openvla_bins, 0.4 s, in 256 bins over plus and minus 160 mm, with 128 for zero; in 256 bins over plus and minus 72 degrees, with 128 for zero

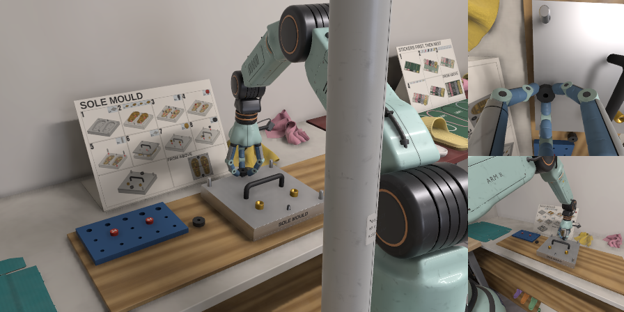R 26 39 1254, -4 89 45, 12 45 -89, 25, tips 0 -21 146, 17 10 146, -18 10 146. Base. Camera 657, 3 -90 -44

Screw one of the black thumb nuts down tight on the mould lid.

128 128 128 125 203 166 19 128 128 128 128 127 128 128 128 128 128 128 128
